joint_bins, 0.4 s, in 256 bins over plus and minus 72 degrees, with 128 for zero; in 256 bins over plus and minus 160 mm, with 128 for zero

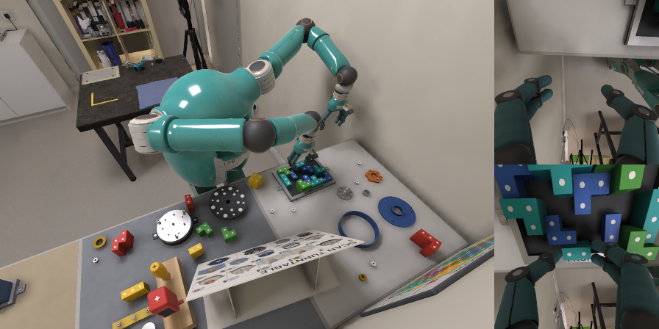R joints 120 -6 -96 72 -71 66 26, 294 231 41, 1 -1 -100, -34 -94 0, 43, tips 0 -31 145, 12 30 147, -12 30 146. L joints 106 122 -107 127 -82 75 -88, 277 461 115, 0 0 -100, -35 -94 0, 74, tips 0 46 146, 12 -45 147, -12 -45 147. Torso joints 475. Base. Camera 597 -366 787, -47 44 -76, 69 72 -2

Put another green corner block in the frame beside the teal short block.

135 147 134 150 131 132 133 115 128 124 128 128 132 128 128 132 128 128 128 128 128 128 128 128 150 128 128 128 128 128 128 128 128 128 128 128 128 128
